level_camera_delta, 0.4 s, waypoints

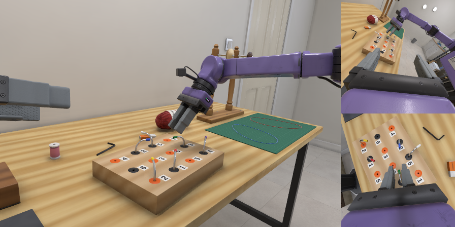R 31 215 658, -52 79 -32, -53 0 85, 22. L -181 91 342, 67 21 71, 72 -39 -57, 94. Camera 327, 2 26 97, 100 -6 0

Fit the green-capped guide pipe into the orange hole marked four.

R500521500500501501500 L500500500
